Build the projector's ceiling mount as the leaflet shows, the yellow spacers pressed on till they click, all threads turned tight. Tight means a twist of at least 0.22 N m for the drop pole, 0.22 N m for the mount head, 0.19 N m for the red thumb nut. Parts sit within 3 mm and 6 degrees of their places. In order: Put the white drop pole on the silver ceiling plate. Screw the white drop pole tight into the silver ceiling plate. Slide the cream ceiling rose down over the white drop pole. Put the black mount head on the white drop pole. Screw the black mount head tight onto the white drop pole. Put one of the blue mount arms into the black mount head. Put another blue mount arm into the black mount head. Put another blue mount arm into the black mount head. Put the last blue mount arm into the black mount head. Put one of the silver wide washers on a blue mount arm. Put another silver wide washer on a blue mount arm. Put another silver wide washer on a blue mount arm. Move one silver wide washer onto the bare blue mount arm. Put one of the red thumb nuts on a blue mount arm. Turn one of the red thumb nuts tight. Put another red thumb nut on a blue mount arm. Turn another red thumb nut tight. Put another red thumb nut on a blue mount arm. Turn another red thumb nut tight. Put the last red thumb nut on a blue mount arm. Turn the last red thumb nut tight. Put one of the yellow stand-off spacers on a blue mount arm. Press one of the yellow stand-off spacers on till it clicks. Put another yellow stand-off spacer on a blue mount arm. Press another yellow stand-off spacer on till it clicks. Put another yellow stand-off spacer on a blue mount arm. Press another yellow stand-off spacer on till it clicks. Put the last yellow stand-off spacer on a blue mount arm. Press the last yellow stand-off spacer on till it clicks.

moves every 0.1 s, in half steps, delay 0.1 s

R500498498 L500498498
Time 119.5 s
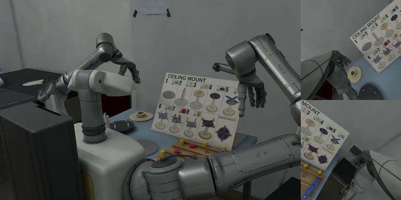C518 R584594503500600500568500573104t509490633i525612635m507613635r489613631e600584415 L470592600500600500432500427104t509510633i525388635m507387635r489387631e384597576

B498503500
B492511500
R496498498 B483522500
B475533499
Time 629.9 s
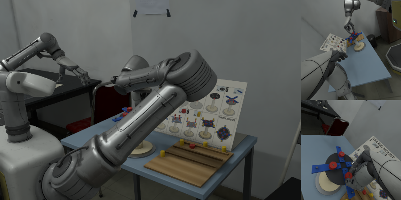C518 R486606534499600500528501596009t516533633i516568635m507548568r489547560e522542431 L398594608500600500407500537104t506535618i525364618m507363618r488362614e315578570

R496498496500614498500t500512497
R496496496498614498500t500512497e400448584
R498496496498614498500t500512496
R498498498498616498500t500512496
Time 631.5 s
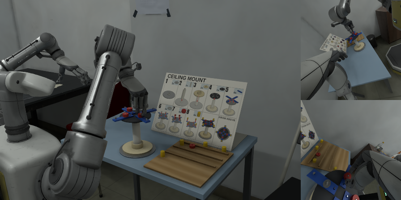C518 R486605534500600500559500419012t515531634i517570635m507548568r489547560e474528471 L398594608500600500407500537104t506535618i525364618m507363618r488362614e315577570

R500496496502404500500
R501496494502392500500m500499502r500499502e550478430
R501498494502388500500i500502500m500499506r500497506
R500500496502386500500m500498508r500497507
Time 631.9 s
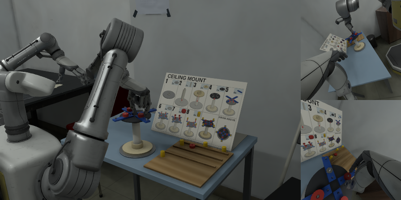C518 R486604534500600500598500480017t515527634i517572635m507548569r489546561e485523455 L398594608500600500407500537104t506535618i525364618m507363618r488362614e315578570

R502500498502386500500m500500508r500498507e593512422
R500500498502388500500r500499505
R500498496502388502500m500500502r500500503
R500498496502388502500m500500502e603554425
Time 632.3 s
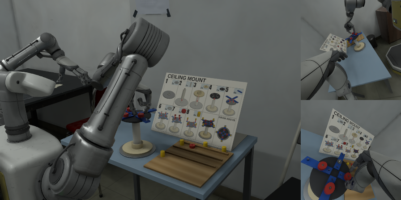C518 R486604534500600500587500549017t515527634i517574635m507547578r489543570e499525443 L398594608500600500407500537104t506535618i525364618m507363618r488362614e315578570

R502500496502386502500m500500502r500500501
R502500496502388502500e579562447
R502500498502390502500
R502498500502392502500e573584490
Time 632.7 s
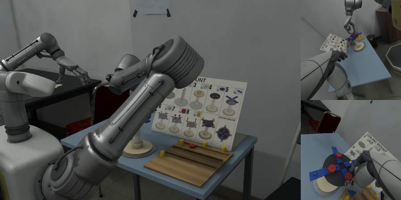C518 R486605534500600499525501597017t515527634i517574635m507547580r489543571e517537429 L398594608500600500407500537104t506535618i525364618m507363618r488362614e315578570

R502498500502390502500e583616519
R504500498500388502500
R504500498500388504500
R498498498500388504500
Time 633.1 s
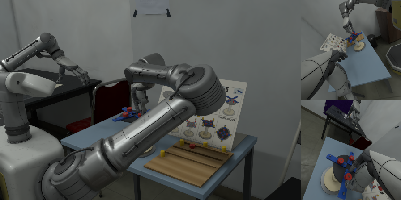C518 R486604534502600500449500586017t515527634i517574635m507547580r489543571e532556431 L398594608500600500407500537104t506535618i525364618m507363618r488362614e315578570

R496498498498386502500
R498500498498386502500e486558611
R498504498498386502500
R498506496498394502500t500503500i499498500
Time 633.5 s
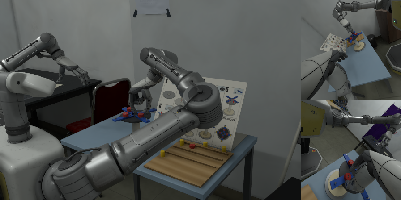C518 R486604535501600502403500524017t515527634i517574635m507547580r489543571e534571449 L398594608500600500407500537104t506535618i525364618m507363618r488362614e315578570

R498506496496410500500t501504500i500496500e456524590
R498504496496438500500
R498502496498470500500t500503500i500496500
R500500496498490500500t500499500i500496500
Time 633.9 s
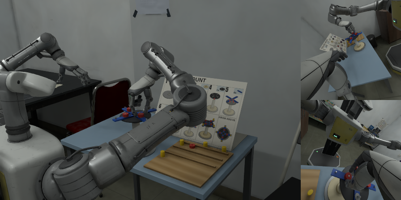C518 R486605534499600501408500462013t515530634i517571635m507547580r489543571e527576466 L398594608500600500407500537104t506535618i525364618m507363618r488362614e315578570

R500500496i500496500
Rt500502500i500498500
Rt501508499i501493498m500500499r500500498
Rt501514497i502488496m500500496r500500497
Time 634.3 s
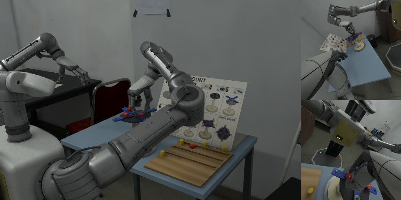C518 R486606534499600500409500458012t515529634i517569636m507547580r489543571e526576467 L398594608500600500407500537104t506535618i525364618m507363618r488362614e315578570

R500500496500518500500t501516496i502486495r500500497
R500498496500548500500t501516495i502485495m500500497r500500497
R500498496500580500500t501516495m500500497r500500497e536486429
R500498496500604500500t501516496m500500497r500500497
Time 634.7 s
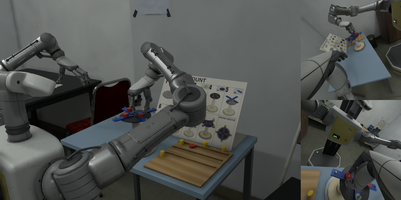C518 R486606535500600500404500472009t515531634i517567635m507547576r489543568e528576464 L398594608500600499407500537104t506535618i525364618m507363618r488362614e315578570

R501498494502620500500t501516496m500500497r500500497e536460389
R501498494502624500500t501516496m500500497r500501497e520442383
R501498494502622502500t501516496m500500497r500501497
R500498496504618502500t501516496m500500497e484422412
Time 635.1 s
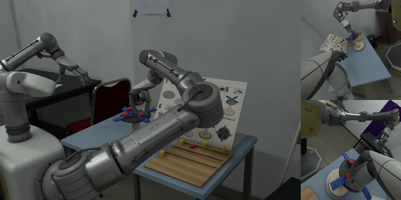C518 R486606535501600499413501549009t515532634i517567635m507547572r489544564e535567443 L398594608500600499407500537104t506535618i525364618m507363618r488362614e315578570

R501498494504614500500t501516496m500501497r500501498
R499498494504610500500t501516495
R497498494502608500500t501515496m500501499r500502499
R496498496502614500500t501514496
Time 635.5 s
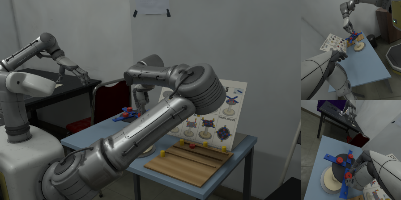C518 R486606534500600499485501599009t516533634i516568635m507548568r489545561e527548429 L398594608500600500407500537104t506535618i525364618m507363618r488362614e315578570

R496498496502620500500t501514496e436432541
R496498496502624498500t501514496
R496498496500624498500t500514496e405432578
R498498498500624498500t500513496
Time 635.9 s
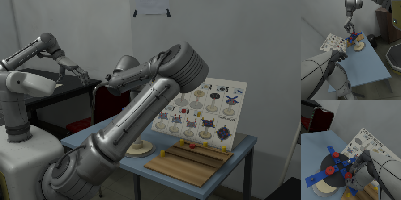C518 R486606534498600500556501583009t516533634i516568635m507548568r489547560e517538435 L398594608500600500407500537104t506535618i525364618m507363618r488362614e315578570

R498498498500626498500t500514496
R498498498498624498500t500514496e391470595
R498498496498624498500t500514496
R498498496498626498500t500514496e404500590
